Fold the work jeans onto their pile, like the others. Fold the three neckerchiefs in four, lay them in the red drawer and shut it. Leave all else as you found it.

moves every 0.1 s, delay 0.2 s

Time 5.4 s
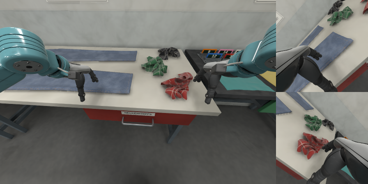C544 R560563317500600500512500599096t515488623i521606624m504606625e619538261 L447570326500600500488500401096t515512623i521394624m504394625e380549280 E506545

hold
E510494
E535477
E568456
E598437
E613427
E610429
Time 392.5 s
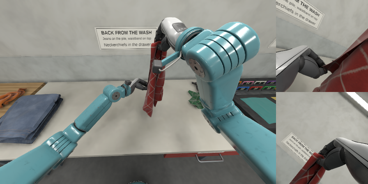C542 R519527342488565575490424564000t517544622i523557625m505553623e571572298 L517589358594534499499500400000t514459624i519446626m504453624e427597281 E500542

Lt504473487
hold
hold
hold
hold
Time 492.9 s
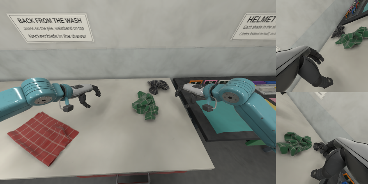C542 R558593337491598519459479589060t515509625i521584626m504584626e613583257 L440593338509598519458520412060t515491624i521416625m504416625e369556260 E500542

hold
hold
hold
hold
L510500501500504501500t500499500
L521500502499509501500
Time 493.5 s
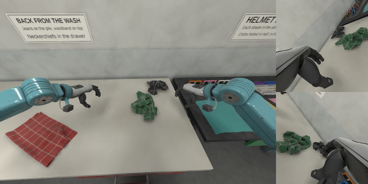C542 R558593337491598519459479589060t515509625i521584626m504584626e615583257 L440593338509598519458521412060t515491624i521416625m504416625e370556260 E500542

L532502503498513501500t500495500i500503500m500501500
L537503503498515502500t500498500i500502500m500502500
L540504503498517502500t500495500i500503500
L540505503498518502500t501490499i499507499m500504499
L539506502499517502500t500499500i500501500m500501500
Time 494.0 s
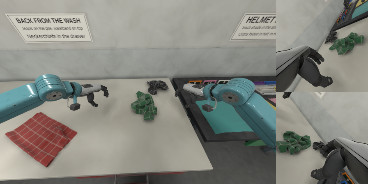C542 R558593337491598519459479589060t515509625i521584626m504584626e615583257 L454594339510598515440517422055t515488624i521418625m504417625e378560272 E500542

L538507502499517502500t500495500i500504500m500503500
L537507501498517502500t499504500i500499500
L537508501498517501500t500501500i500501500
L537509500498517501500t500502500m500501500e527502522
L536509500498517502500t500499500i500501500m500502500
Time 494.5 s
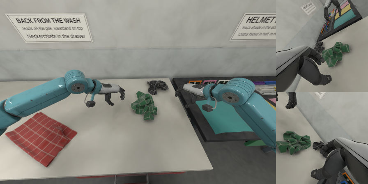C542 R558593337491598519459479589060t515509625i521584626m504584626e615583257 L474598340509599508418512444047t515483624i521422625m504421625e392563285 E500542

L535510499499516502500t500496500i500502500m500501500
L535511498499515502500t500498500m500502500
L537514497499514502500t500497500i500502500m500501500
L539516497499513503500t500492499i500505500m500503500
L540519497500513503500t500499500i500500501m500500501
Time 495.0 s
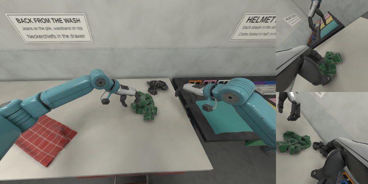C542 R558593337491598519459479589060t515509625i521584626m504584626e614583257 L491603339508600503406508467044t515482624i521424625m504422625e404565293 E500542

L538521497500513503500t500495500i500503500m500502500
L534522497500512503500t500503501i500499500m500502500
L528521498500512503500i500501500m500503500
L519520498500510502500t500503500
L511518499500508501500t500501500
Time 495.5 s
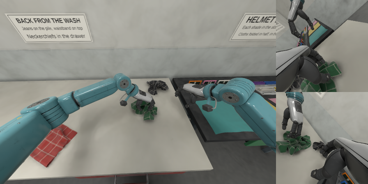C542 R558593337491598519459479589060t515509625i521584626m504584626e614583257 L512614337502600500400502493037t515478624i521427625m504425625e429569300 E500542

L506517500
L503516500
L502515500
L501515500500500501500
L501514500e504502499
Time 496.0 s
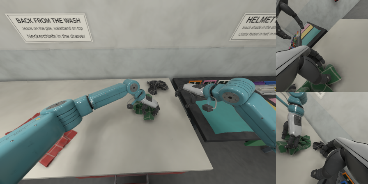C542 R558593337491598519459479589060t515509625i521584626m504584626e614583257 L517622336500600500400500502038t515480625i521427626m504427625e435572299 E500542

L501511500
L501508500
L501507500
hold
hold
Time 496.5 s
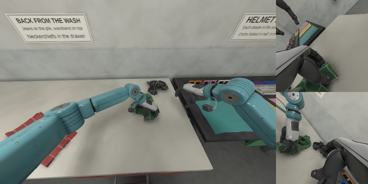C542 R558593337491598519459479589060t515509625i521584626m504584626e615583257 L518629336500600500400500502038t515480625i521427626m504427625e437574298 E500542

hold
L499500500t500496499i500503499m500501499
Lt501488498i500509499m500504499
Lt502478495i500515497m500507498
Lt502473491i499518495m500510497
L500500500500500499500t502478492i499515495m500510498
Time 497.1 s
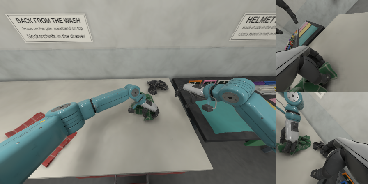C542 R558593337491598519459479589060t515509625i521584626m504584626e615583257 L518630337500600500400500502031t515476624i521430625m504428625e437574298 E500542

Lt501486495i500510497m500508499
Li500510497m500506499
L500500499t501487495i500512496m500505499
Lt501486494i499514495m500505499
L499500500t501485494m500505499
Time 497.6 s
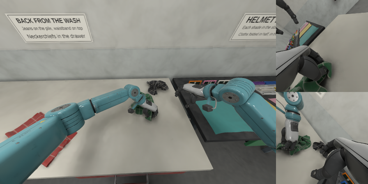C542 R558593337491598519459479589060t515509625i521584626m504584626e615583257 L518630337500600500400500502000t517456620i521442623m504441622e437574298 E500542

Lt501484493i499516494m500505499
hold
Lt501483492i499517493m501505498
Li498517493m501505498
Lt501482492
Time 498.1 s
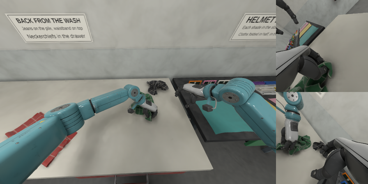C542 R558593337491598519459479589060t515509625i521584626m504584626e615583257 L517630336500600500400500502000t517456620i522442624m504444623e436574298 E500542

Lm500505498
Li500518493m500505498
hold
Lt502482491i500519492m500506498
Lt502481491
hold
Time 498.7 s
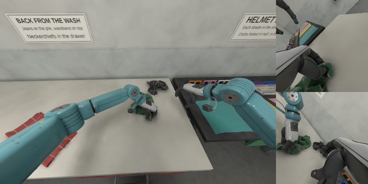C542 R558593337491598519459479589060t515509625i521584626m504584626e615583257 L517630336500600500400500502000t516456621i519442625m504445623e436574298 E500542

hold
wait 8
L500494500
L499486500501498499500
L499479500501497499500
L499475500500496498500
